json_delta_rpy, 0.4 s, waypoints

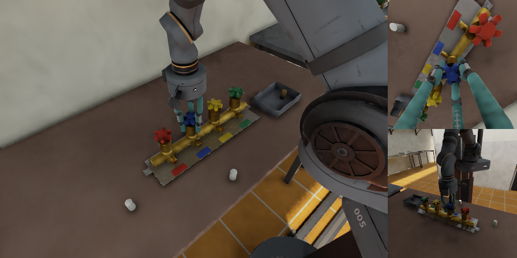R 440 -341 93, 0 0 -100, 87 49 0, 39. Base. Camera 364 92 552, 10 -67 -74, -99 -9 -6

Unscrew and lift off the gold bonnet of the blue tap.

{"arm": {"position": {"x": -0.5, "y": -1.1, "z": 0.8}, "rotation": {"roll": -0.1, "pitch": 0.1, "yaw": 51.7}, "grip": 0.00}, "base": {"forward": -0.1, "left": -0.1, "turn_left": 0.0}}
